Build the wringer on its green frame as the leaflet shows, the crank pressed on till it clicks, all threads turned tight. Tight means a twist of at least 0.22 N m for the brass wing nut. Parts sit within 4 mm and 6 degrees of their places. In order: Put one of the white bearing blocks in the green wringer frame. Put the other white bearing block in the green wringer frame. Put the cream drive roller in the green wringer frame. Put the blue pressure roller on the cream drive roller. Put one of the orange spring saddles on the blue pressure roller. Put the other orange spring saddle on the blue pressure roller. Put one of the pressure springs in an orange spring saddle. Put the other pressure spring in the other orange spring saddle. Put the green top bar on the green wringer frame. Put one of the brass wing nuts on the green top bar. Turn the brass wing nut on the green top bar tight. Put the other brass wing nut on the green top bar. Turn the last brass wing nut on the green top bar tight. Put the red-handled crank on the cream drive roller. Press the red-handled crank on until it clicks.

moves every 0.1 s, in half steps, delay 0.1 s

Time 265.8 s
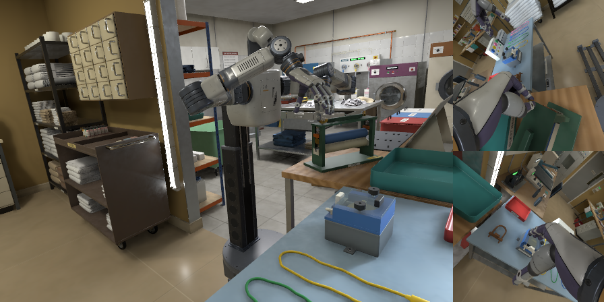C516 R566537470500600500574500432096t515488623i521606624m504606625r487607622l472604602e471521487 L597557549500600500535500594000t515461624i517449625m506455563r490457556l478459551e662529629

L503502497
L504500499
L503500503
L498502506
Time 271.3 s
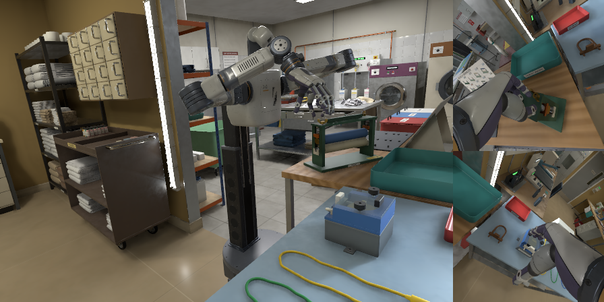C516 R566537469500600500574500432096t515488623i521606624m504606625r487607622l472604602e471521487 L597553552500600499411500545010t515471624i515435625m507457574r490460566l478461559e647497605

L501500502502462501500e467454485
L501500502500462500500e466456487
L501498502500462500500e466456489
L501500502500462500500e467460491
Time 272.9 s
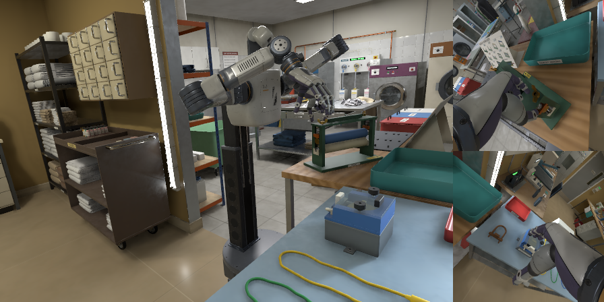C516 R566536470500600500574500432096t515488623i521606624m504606625r487607622l472604602e471521487 L598558551500600500400500505026t515482624i515425625m507457574r490460566l478461559e634481599

L481500455
L460500472500500500500e475518464
L450502493e480526466
L456502517i501503500e489520478
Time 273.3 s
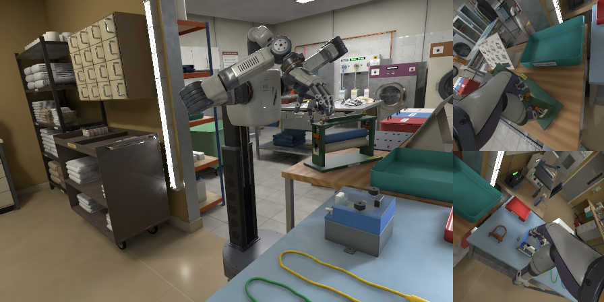C516 R566537470500600500574500432096t515488623i521606624m504606625r487607622l472604602e471521487 L594558544500600500400500505028t515482624i515422625m507457574r490460566l478461559e631484594

L469500537i501505500e495502495
L493500548e504480516
L514500547i499506499e510466532
L536500535e520474539
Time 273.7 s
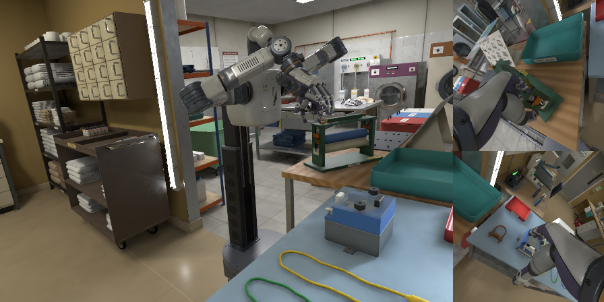C516 R566537469500600500574500432096t515488623i521606624m504606625r487607622l472604602e471521487 L590558550500600500400500505026t515482624i516426626m507457574r490460566l478461559e630484592

L550500516
L549502487i499497500
L539502463i499495501
L513502452i499494501
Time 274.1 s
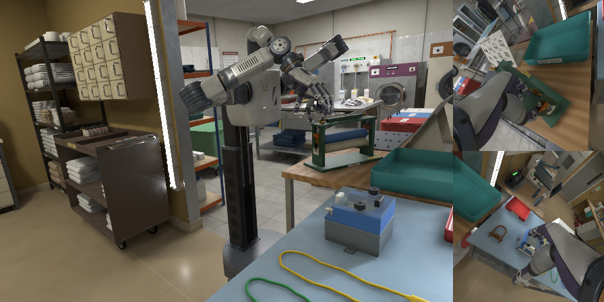C516 R566536470500600500574500432096t515488623i521606624m504606625r487607622l472604602e471521487 L598558552500600500400500505024t515482624i515430624m507457574r490460566l478461559e634481599

L489502451i500494501
L464502465
L452500485e474514466
L453500512e488524474
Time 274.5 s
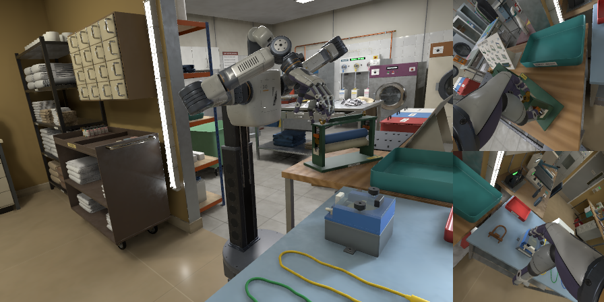C516 R566537469500600500574500432096t515488623i521606624m504606625r487607622l472604602e471521487 L595558544500600500400500505028t515482624i514421626m507457574r490460566l478461559e631483594

L462500531i501504500
L485500546i501506500e501488511
L507500550i500507499e505466528
L533500540i499506499e519472538
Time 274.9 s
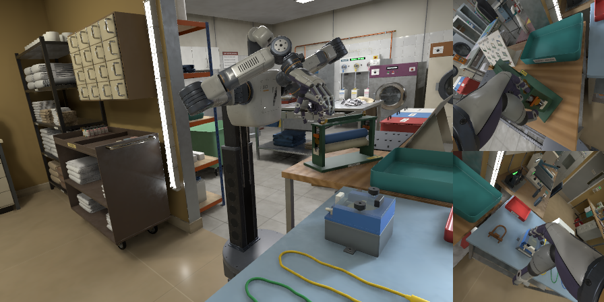C516 R566537469500600500574500432096t515488623i521606624m504606625r487607622l472604602e471521487 L590558549500600499400500505027t515482624i517422626m507457574r490460566l478461559e629485592

L547500523
L551502495
L545504471i499496501
L521504454i499495501
